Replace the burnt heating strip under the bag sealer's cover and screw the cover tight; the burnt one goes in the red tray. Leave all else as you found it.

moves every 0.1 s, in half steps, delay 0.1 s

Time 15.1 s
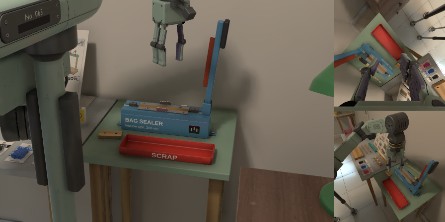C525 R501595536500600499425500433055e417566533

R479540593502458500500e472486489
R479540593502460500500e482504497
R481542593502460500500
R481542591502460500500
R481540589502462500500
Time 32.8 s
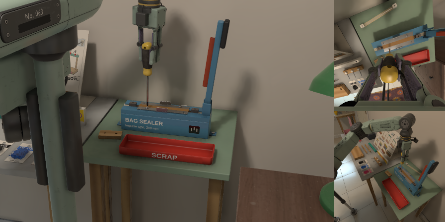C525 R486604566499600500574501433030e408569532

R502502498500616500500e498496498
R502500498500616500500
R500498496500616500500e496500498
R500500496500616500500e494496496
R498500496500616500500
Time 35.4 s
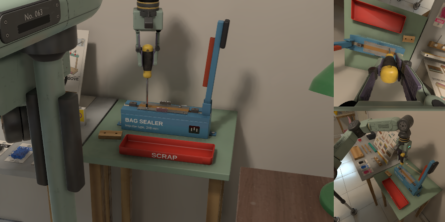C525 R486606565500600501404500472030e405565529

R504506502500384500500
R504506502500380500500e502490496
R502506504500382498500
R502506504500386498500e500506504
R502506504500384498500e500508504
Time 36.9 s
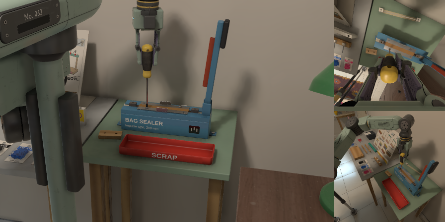C525 R485606566499600499593501538030e406561527

R498506498500384500500e492502498
R498504498500392500500
R498496500500430500500
R500488500500482500500
R500486500502542500500
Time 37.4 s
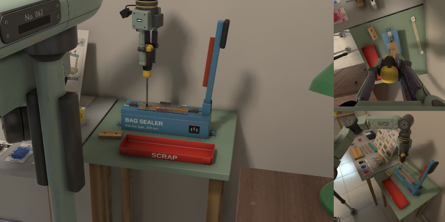C525 R485605566500600499545501589030e406558526

R502492502500590500500e503528516
R502500504500610500500
R504502504500616500500e506524512
R504500500500614500500
R504500500500614500500
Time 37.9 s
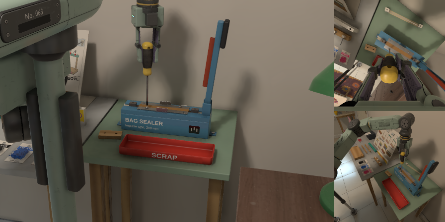C525 R486604567500600499599501513030e407565530

R504500500500614500500
R504500500500616500500
R504498498500614500500e504508504
R502500496500614502500e500494498
R502500496500614500500
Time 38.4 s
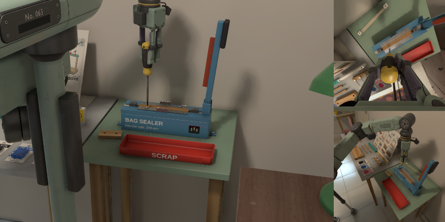C525 R486604566499600500558501418030e408568531

R502500498500614500500e500500500
R500500498500616500500e496494496
R498498496500614500500
R498500496500616500500e494498498
R500502496500618500500
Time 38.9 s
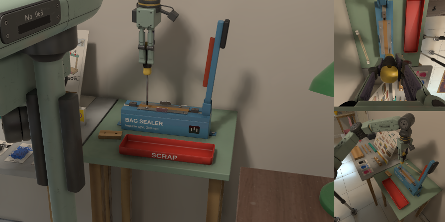C525 R486604566500600501455501411030e407569531

R498498496500614500500e498506502
R496500498500614500500e494494496
R496498498500616500500
R496498500500616500500e498506502
R498500500500616502500e498496498
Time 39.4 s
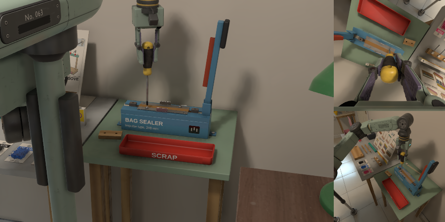C525 R486604565501600501400501497030e406570531

R496500502500608502500
R498500500500566500500
R500500500500524500500
R500500500500504500500
hold
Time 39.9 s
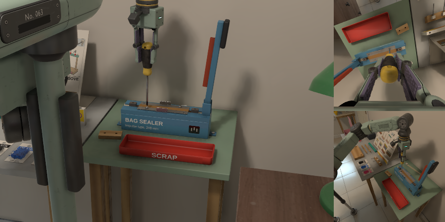C525 R485604565501600500412501547030e406571531

R498502500500500500500
R498510500
R500516498500492500500
R502512498500452500500
R502506498500410500500
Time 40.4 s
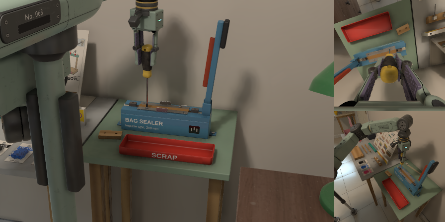C525 R485606565501600501406501534030e405571531

R504506500500388500500e498468488
R504506500500384500500
R504506502500382500500
R504506502500384500500
R504506504500382500500
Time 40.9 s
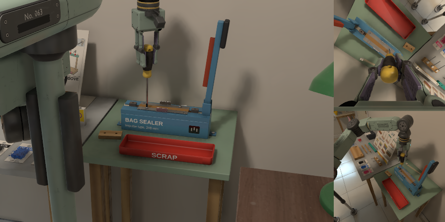C525 R486606565500600501425501434030e406562528

R504506504500384500500e504494498
R502506504500384498500
R502506504500382498500e502504502
R500506504500384500500e502504502
R500506504500382500500e502506504
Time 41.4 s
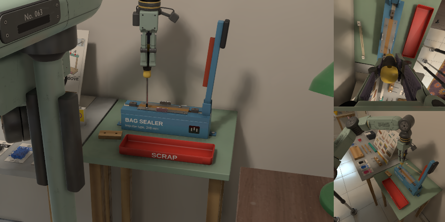C525 R487606566499600500523501403030e407560528

R498506504500384498500e498504502
R498506504500384500500e498500498
R498506504500382500500e498506502
R498506502502384500500
R498506502502384500500e494504500
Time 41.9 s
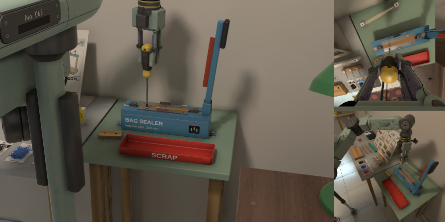C525 R486606566499600499596501473030e407560527

R496506500500382500500
R496506500500384500500e494504500
R496506498500380500500e492504500
R498506498500384500500e494510504
R498504498500392500500e494504500
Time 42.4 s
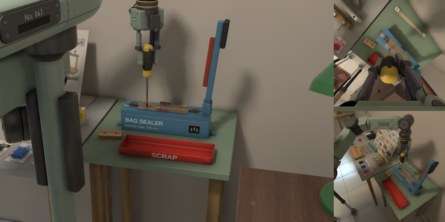C525 R485606566500600499568501573030e405561527

R500496500500432500500
R500488500500480500500
R502486502500542500500
R502492502500590500500
R502500504500612500500
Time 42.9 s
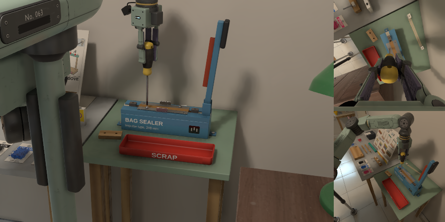C525 R485604566500600499571501570030e406562528

R502502502500616500500e504520510
R504500500500616500500
R504498500502614500500
R504500500500618500500
R502500498500616502500
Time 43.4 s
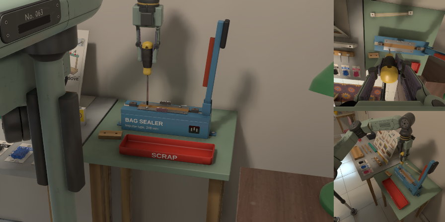C525 R486604567499600499595501470030e407568531

R504500498500614500500e502500500
R502500498500616500500
R500498496500614500500e498500500
R502500496500616500500e498494498
R500500496500614500500
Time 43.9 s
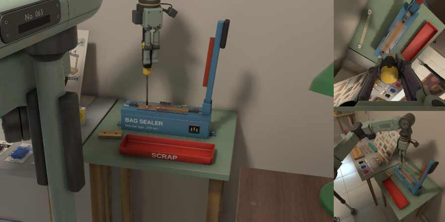C525 R486604566499600501519501402030e408568531

R500500496500616500500e498502500
R500500498500616500500e496496498
R498498496500614500500
R498500496500616500500e494500498
R496500498500614502500e494496496
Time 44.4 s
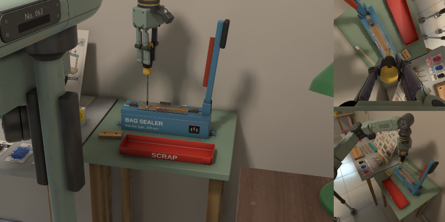C525 R486604565500600501422501437030e406569531

R496498500500616502500e496504500
R496500500500616500500e494498498
R496500500500618500500
R496498500500606500500e496504500
R500500500500566500500
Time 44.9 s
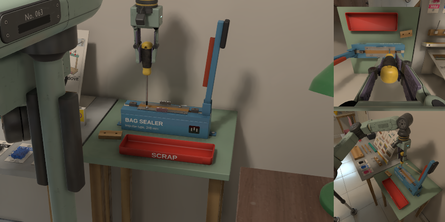C525 R485604565501600501408501538030e405570531

R500500500500524500500
hold
hold
R500510500
R500518500500492500500
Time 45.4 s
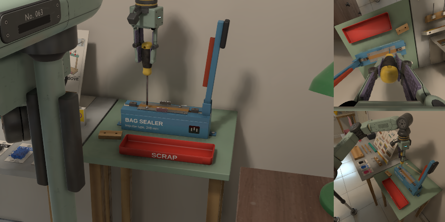C525 R485604565501600500412501548030e405570531

R500514500500452500500
R502506500500408500500e498472490
R504506500500388500500
R504506502500384500500
R504506502500384500500
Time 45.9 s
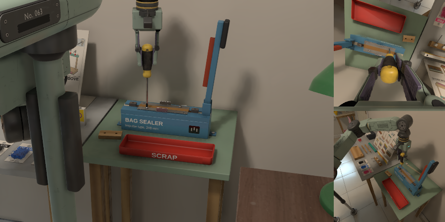C525 R486606565500600501404501472030e405564529

R504506502500384500500
R504506504500382500500e506486494
R502506504500382500500e506494498
R502506504500382500500e504498500
R502506504500382500500e502504502
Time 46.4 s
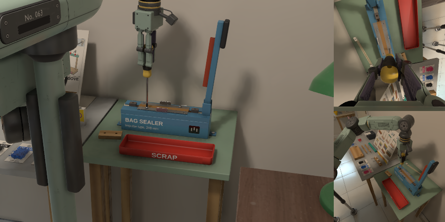C525 R487606565499600501480500402030e407560527

R500506504500384500500
R500506504500382498500e500506504
R498506504500384498500
R498506504500384500500e498508504
R498506502500382500500
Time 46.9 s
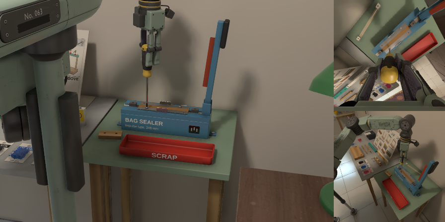C525 R486605566499600499577501436030e407560528

R498506502500382500500e496506500
R496506502500382498500e492508500
R496506500500382500500e492502498
R496506500500384500500e492504500
R498506498502382500500e490504500
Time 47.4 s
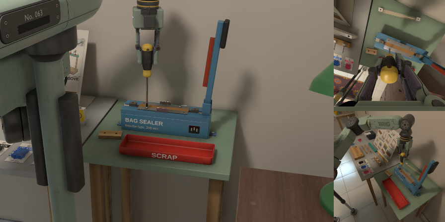C525 R485605566500600499593501538030e406560527

R498506498500384500500e492508502
R498504498500392500500
R498496500500430498500
R500488500500482500500
R502486502500542500500
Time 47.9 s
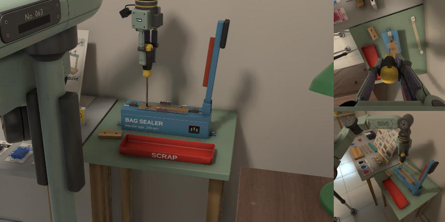C525 R485604566501600499545501589030e405559526

R502494502500590500500
R500500502500610500500
R502500502500614500500
R504500502500616500500
R504500500500616500500
